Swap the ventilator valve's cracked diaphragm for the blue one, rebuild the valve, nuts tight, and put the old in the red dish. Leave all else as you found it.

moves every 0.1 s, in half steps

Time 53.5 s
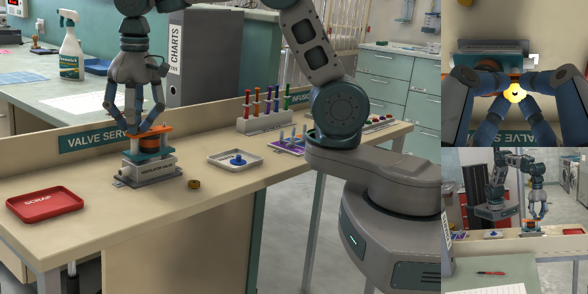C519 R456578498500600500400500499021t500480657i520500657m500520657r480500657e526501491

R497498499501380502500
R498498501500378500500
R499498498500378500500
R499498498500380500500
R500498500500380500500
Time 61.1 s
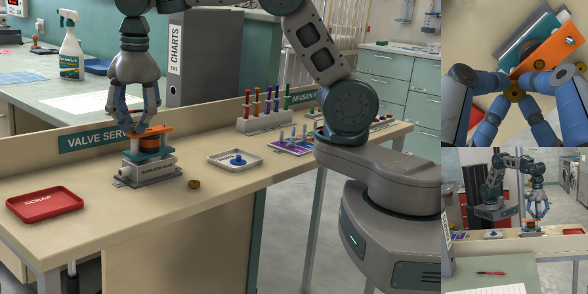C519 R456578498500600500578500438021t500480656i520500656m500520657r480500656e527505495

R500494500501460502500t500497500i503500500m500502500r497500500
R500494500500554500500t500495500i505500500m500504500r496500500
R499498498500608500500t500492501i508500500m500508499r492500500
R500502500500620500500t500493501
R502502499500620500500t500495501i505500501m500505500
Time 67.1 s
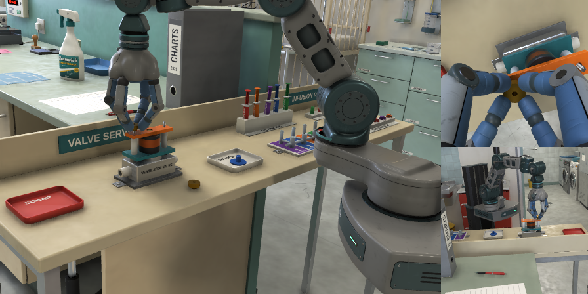C519 R455577498500600500594500467020t500481655i519500656m500520656r480500655e527505494

R500482500
R499482498t500509496i483500491m499482490r517500491
R500488500t500508497i485500492m499484492r515500493
Rm499484492
Rm499484492
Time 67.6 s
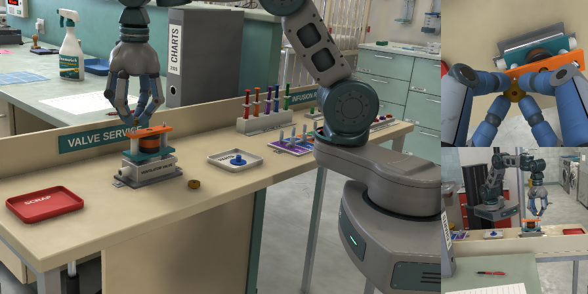C519 R456574498500600500595500470021t500481656i520500656m500520656r480500656e528505494

R500500500
hold
hold
hold
R500502500
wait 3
R503490496500510500500
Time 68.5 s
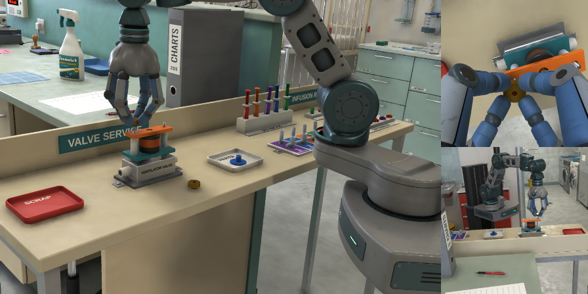C519 R456574498500600500595500469021t500481656i520500656m500520656r480500656e528505494

R506482493500524500500
R514484487500554500500e513494500
R520494482500582500500t500510495i483500491m499482490r518500490
R525506477500598500500t500512494i480500489m499479489r521500489
R525514473500602500500t500514493i478500487m499477487r523500487
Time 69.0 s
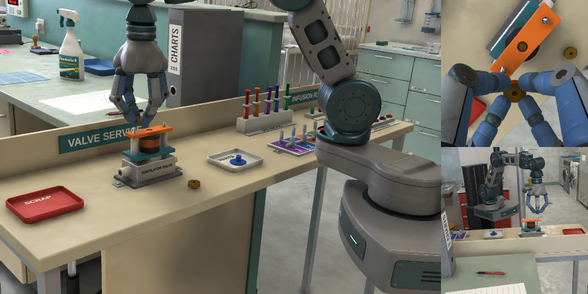C519 R460573493500600500557501418020t500481656i519500656m500520656r480500656e532502493

R525520473499604498500m499477487
R527524477500606500500t500513493m499477487
R524530476500608500500m499477487
R525532473500606500500
R526536475498606501500
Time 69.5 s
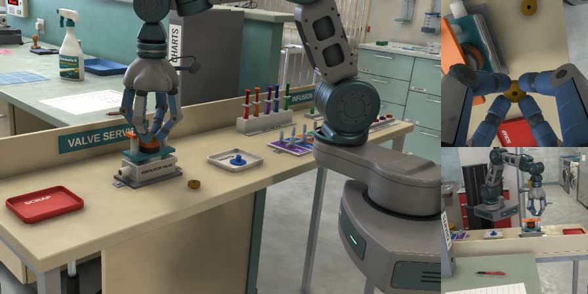C519 R467580486500600501463501407020t500481655i519500656m500520656r480500656e536498490

R527540477498606501500
R526546475499606498500
R524552476499606498500
R522562476500602500500e497504495
R522570481500590500500
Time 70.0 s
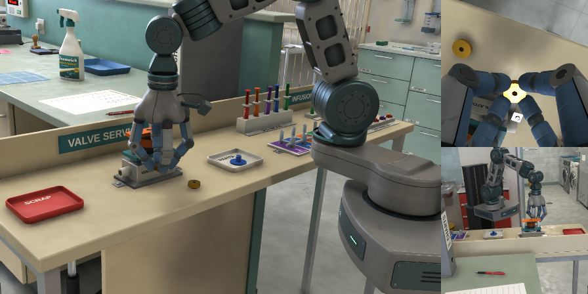C519 R473593480500600500405500469020t500481655i519500656m500520656r480500656e538497488

R516568488500562500500
R509560491498534501500
R505544496498514501500
R502528499500504500500t500510495i483500491m499482490r517500490
R500512500t500503498i494500497m500494497r506500497
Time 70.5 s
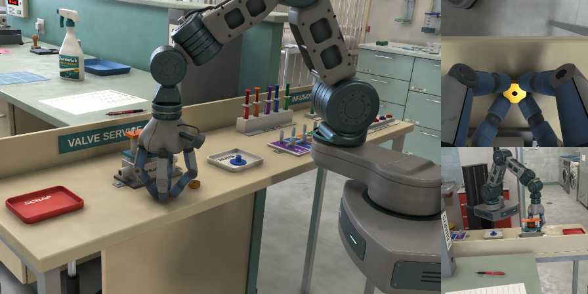C519 R475607478500600500400500500020t500481655i519500656m500520656r480500656e533500486

Rt500499500i501500500m500501500r499500500
Rt500497500i503500500m500503500r497500500
Rt500495500i505500500m500505500r495500500
Rt500491501i509500501m500508501r491500501
Rt500492502
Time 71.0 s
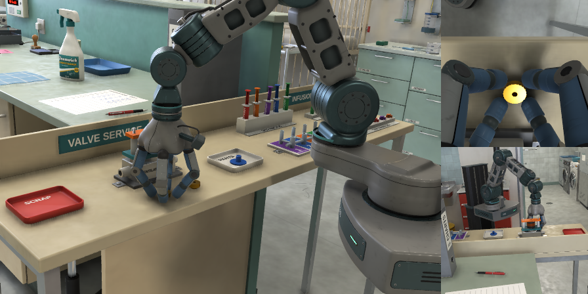C519 R475608478500600500400500500035t500473656i527500657m500527657r473500656e533500486

hold
hold
Rt500499500
Rt500499500i501500500m500501500
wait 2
R500482500
R498460501t500493500i506500500m500507500r493500500
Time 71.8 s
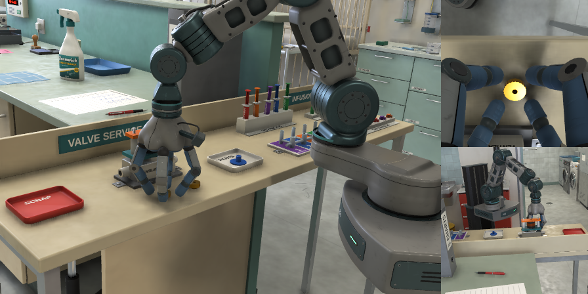C519 R475606478500600500400500500042t500469657i531500657m500531657r470500657e534499486

R498434501t500482500i518500500m500518500r481500500
R498416505t500473500i528500500m500528500r472500500
R492408517t500478500r477500500
R486408531r486500500
R478418548
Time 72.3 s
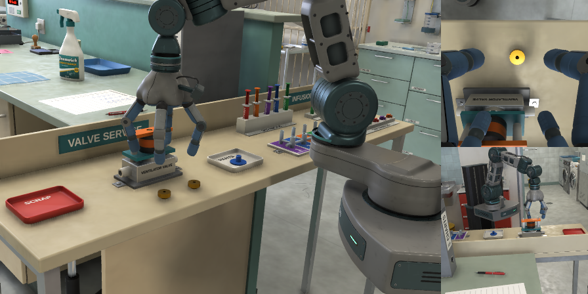C519 R473582483500600500400500500098t500441657i558500657m500558657r442500657e541495488

R473430561
R467450575
R463472581
R467500575
R474524558
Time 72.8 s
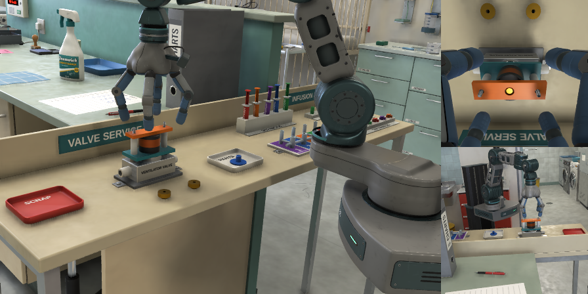C519 R465574502501600500400501500100t500440657i559500657m500559657r441500657e536498494

R485550534
R492570515
R497576504
R500570500e489516510
R502548499
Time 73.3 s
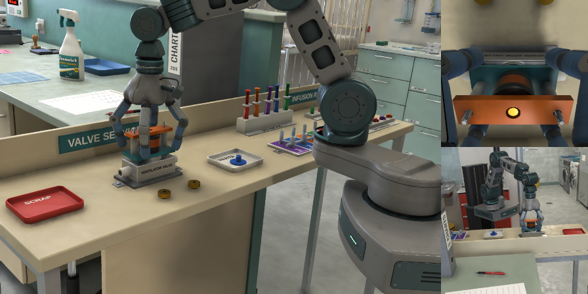C519 R463592505501600500400501500100t500440657i559500657m500559657r441500657e530502496

R503528501t500506500i494500500m500494500r506500500
R500512500t500512500i488500500m500488500r512500500
R500506500t500512500i488500500m500488500r512500500
Rt500511500i488500500m500488500r512500500
R500502500t500506498i491500498m500490498r510500498
Rt500515496i477500494m500476494r524500494
